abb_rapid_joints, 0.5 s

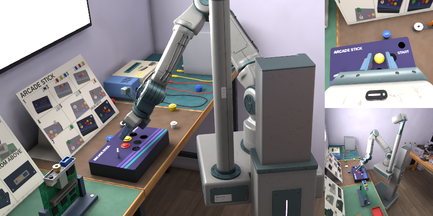R joints -23 45 63 132 -118 45 -69, 221 469 84, 29 53 -80, 88 -48 0, 39. Torso joints 495. Base. Camera -1238 284 867, 90 3 -43, -1 -100 -9
MoveAbsJ [-23.0,44.7,62.6,132.4,-117.7,45.0,-69.0], vmax, fine, tool0;
g_MoveTo 38.8;
Set_torso [494.6];
Set_base [0.0,0.0,0.0];

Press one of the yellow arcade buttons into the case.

MoveAbsJ [-22.6,44.4,63.1,132.2,-116.6,44.7,-70.0], vmax, fine, tool0;
g_MoveTo 12.8;
